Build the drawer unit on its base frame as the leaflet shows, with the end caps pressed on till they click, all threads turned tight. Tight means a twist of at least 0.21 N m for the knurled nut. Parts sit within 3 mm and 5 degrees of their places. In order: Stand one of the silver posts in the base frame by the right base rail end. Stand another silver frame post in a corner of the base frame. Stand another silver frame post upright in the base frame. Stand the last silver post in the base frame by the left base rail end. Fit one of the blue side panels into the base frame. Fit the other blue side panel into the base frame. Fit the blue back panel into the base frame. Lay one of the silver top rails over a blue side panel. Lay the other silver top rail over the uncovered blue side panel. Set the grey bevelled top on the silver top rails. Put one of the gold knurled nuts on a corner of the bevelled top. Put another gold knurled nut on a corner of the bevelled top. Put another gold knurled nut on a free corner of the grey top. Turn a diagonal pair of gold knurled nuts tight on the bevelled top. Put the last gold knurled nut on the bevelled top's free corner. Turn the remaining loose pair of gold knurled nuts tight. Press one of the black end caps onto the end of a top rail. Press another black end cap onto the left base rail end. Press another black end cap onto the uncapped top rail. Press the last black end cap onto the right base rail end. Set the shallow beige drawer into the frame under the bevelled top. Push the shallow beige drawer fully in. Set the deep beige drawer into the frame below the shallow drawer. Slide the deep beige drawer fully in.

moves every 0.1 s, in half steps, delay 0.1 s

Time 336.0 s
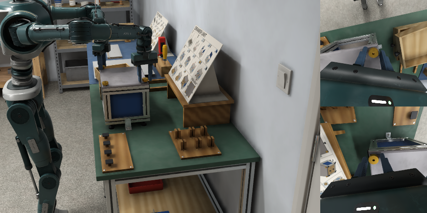C524 R482647660501600502410502456037e424580612 L426649707500600500511500599037e407592779

R500500500500384500500 L500500500501382498500
R500502500500384500500e502502501 L500502500500384500500
R500500500500384500500 L500502500500384500500
R500500500500384500500 L500500500500384500500
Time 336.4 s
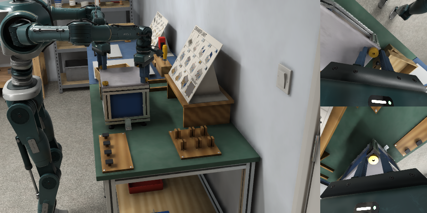C524 R482647660501600502472502404037e424581611 L426649707500600500434500575037e407593780

R500500500500384500500 L498500499500384500500e500500500
R500500500500384500500 L500500500500384500500
R500500500500382500500e500502500 L500500500501382498500
R500500500500384500500 L500500500500382500500
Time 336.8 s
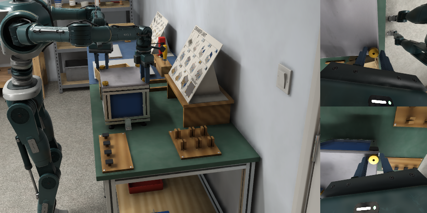C524 R482647660501600502552501415037e424583611 L426649707501600500400501501037e407594780

R500498500500384500500 L500500500500384500500
R500500500500384500500e500504500 L500500500500384500500
R500502500500384500500 L500500500500384500500
R500500500500382500500 L500500500500382500500
